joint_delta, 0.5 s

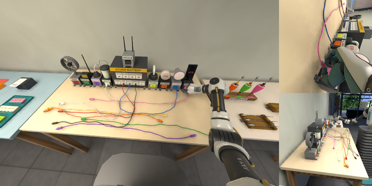R joints 41 27 67 65 -77 -116, 649 -347 29, 70 -2 -72, -2 100 -5, 3, tips 18 34 107, 19 58 108, 6 45 62, -10 43 56, -22 42 51. Torso joints 333. Base. Camera 96 2 582, 67 6 -74, 8 -100 -1

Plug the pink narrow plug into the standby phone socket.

R529486457480503481497t503520487i503481487m500500500r500500500l501499500 B500500500
